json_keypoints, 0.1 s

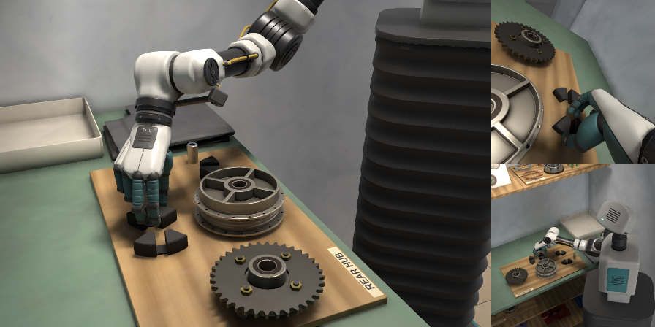R 526 -460 43, 0 0 -100, 100 9 0, 38, tips 15 18 124, 24 71 125, 6 71 125, -10 40 66, -21 39 60. Base. Camera 1164 -125 471, -86 -25 -44, -28 96 0
{"arm": {"points": [525.8, -460.0, 162.6, 497.1, -462.5, 42.5, 554.6, -457.5, 42.6], "thumb": [15.0, 18.3, 124.3], "index": [23.6, 70.8, 125.4], "middle": [6.4, 71.2, 125.2], "ring": [-9.9, 40.3, 66.3], "little": [-20.9, 39.1, 59.7]}, "base": [0.0, 0.0, 0.000]}

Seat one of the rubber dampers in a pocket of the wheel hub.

{"arm": {"points": [526.7, -460.9, 156.1, 499.7, -462.9, 36.1, 553.7, -458.2, 36.2], "thumb": [15.1, 17.7, 124.4], "index": [23.6, 65.9, 125.4], "middle": [6.4, 66.3, 125.2], "ring": [-9.9, 40.4, 66.4], "little": [-20.5, 39.1, 59.2]}, "base": [0.1, 0.0, 0.000]}
